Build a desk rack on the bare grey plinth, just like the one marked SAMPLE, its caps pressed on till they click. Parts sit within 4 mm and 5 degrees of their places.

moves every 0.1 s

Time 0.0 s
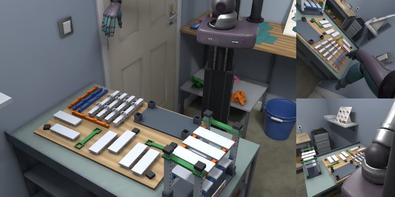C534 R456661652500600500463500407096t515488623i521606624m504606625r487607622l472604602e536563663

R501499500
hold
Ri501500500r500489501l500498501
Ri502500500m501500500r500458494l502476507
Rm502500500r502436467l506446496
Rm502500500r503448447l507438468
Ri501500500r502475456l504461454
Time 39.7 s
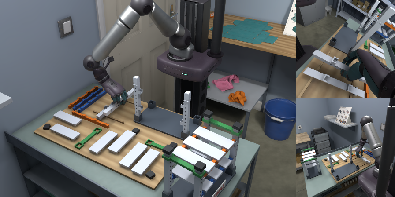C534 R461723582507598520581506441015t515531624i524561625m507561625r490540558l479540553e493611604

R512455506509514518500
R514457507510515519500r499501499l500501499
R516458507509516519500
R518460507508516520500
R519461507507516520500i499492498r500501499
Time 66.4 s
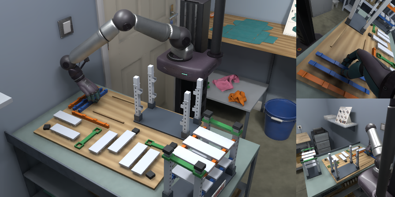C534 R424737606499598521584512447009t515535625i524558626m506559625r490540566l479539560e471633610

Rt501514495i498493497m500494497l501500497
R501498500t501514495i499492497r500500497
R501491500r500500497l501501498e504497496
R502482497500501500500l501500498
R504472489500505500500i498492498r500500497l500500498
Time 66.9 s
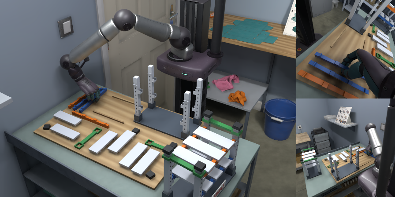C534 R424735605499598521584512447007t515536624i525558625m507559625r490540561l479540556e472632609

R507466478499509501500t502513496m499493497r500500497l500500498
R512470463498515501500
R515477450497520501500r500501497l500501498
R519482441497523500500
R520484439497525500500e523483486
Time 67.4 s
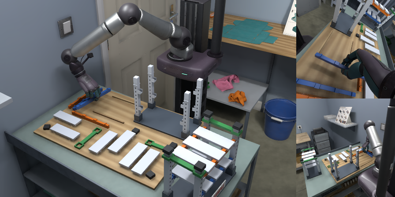C534 R428725591502598519572511432007t515536624i524558626m506559625r490541557l479540553e478624607

R521482438497526500500r499501499l500501499e526482485
R523480439497526501500e529480485
R525477440497526501500e532478487
R527474442498526501500r500502499l500501499
R530471443498526501500
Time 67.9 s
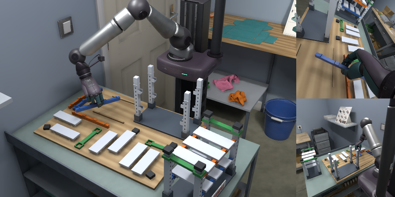C534 R436719570507599514548510413007t515536624i524558626m506559625r490541557l478541552e489616602

R533470444498526501500
R538469446499526501500
R543471449499525501500e551472495
R550473453499525501500
R556477457499525501500
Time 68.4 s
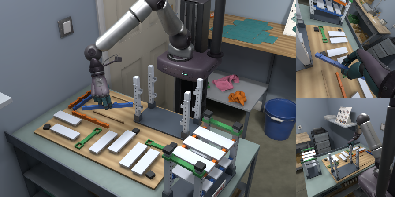C534 R450708549510599510515509402007t515536624i524558626m506559625r490543556l478542551e507606600

R562483464500525501500
R566489470500525501500
R569497479500525499500
R571504487499525498500e549483514
R570511495498525497500
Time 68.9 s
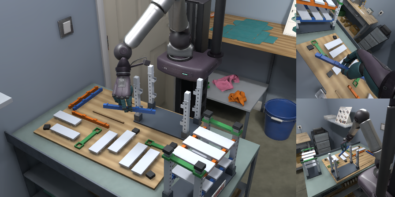C534 R474703536512599507482509402007t515536624i524558626m506559625r490543556l478542551e528597604

R567516502498524496500
R559518507498522495500
R550518510499519495500
R537514509499515496500
R526510507499510497500
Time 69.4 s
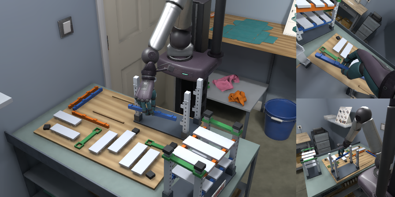C534 R500710536519598500453509412007t515536624i524558626m506559625r490543556l478542551e539593609

R516506505500506498500
hold
R504501503500501499500t503513496
hold
hold
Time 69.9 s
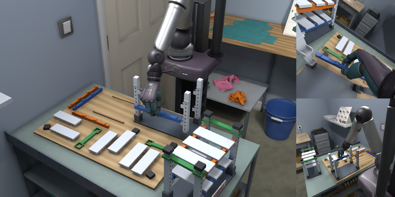C534 R504712537521598498448510415007t516536624i524558626m506558625r490543556l478542551e540593610

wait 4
R499499502
hold
hold
R499499502
hold
hold
hold
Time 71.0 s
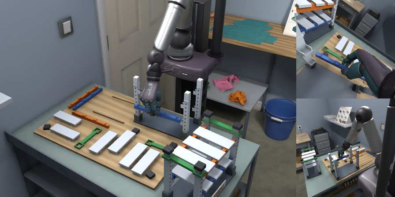C534 R504712538521598498448510415007t516536624i524558626m506558625r490543556l478542551e539593610

R503499505497499500500m499495498
R505498509495498501500
R508498512496497501500
R510499513497497501500
R511500511499499501500
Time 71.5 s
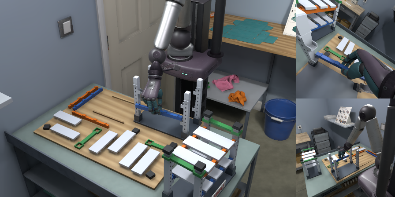C534 R506711540520598495451506413007t516536624i524558626m506559625r490543556l478542551e536591615

R510500509500502500500
R507500509500504500500
R505501508500506500500
R502501507
R501501506500504500500
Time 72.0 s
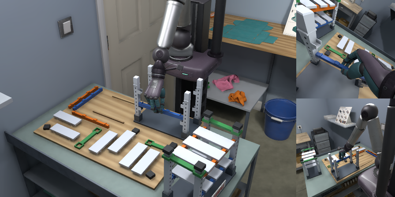C534 R508712543520598494446506416007t516536624i524558626m506559625r490543556l478542551e536590617

hold
Rt502513496i498491497
hold
hold
R500501502
R499503503
